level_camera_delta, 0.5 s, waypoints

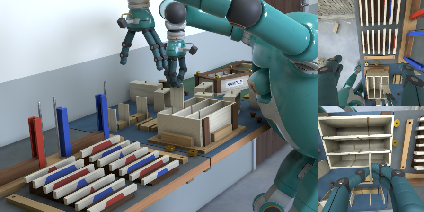R 42 404 1732, -2 100 -2, -58 -3 -81, 0, tips 0 -9 145, 12 7 146, -12 7 146. L -59 270 1434, 1 100 0, -75 1 66, 126, tips 0 75 145, 12 -74 147, -12 -74 147. Base. Camera 598, -1 27 96, 100 5 0

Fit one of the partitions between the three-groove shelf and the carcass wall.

R500510500500500500500t500520489i500486493m500484492 B500500500
